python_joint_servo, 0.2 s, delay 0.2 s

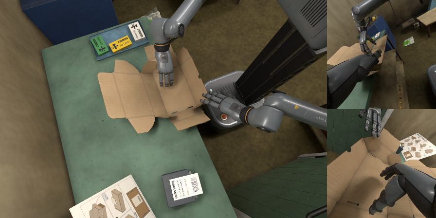R joints 22 32 -34 95 62 -66 -41, 537 -94 849, 1 0 -100, 25 97 0, 88, tips 17 -6 124, 28 99 125, 6 99 125, -17 99 121. L joints -11 63 -28 133 58 -45 -20, 378 169 879, 2 -6 -100, -48 88 -7, 27, tips 58 -103 74, 33 -140 100, 6 -153 101, -22 -145 97. Torso joints 741. Base. Camera 698 296 1657, -10 -28 -96, -93 36 -1
right.servo_j([0.389, 0.560, -0.596, 1.666, 1.090, -1.144, -0.724])
right.gripper.move(0.088)
right.move_thumb(0.017, -0.006, 0.124)
right.move_index(0.028, 0.099, 0.125)
right.move_middle(0.006, 0.099, 0.125)
right.move_ring(-0.017, 0.099, 0.121)
left.servo_j([-0.185, 1.100, -0.495, 2.327, 1.013, -0.778, -0.355])
left.gripper.move(0.027)
left.move_thumb(0.058, -0.103, 0.074)
left.move_index(0.033, -0.140, 0.100)
left.move_middle(0.006, -0.153, 0.101)
left.move_ring(-0.022, -0.145, 0.097)
torso.move(0.741)
base.move(0.000, 0.000, 0.000)

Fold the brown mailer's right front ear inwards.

right.servo_j([0.255, 0.686, -0.435, 1.972, 1.064, -1.238, -0.509])
right.gripper.move(0.089)
right.move_thumb(0.017, -0.005, 0.124)
right.move_ring(-0.017, 0.100, 0.121)
left.servo_j([-0.019, 0.821, -0.634, 2.305, 0.641, -1.049, 0.099])
left.move_index(0.034, -0.143, 0.097)
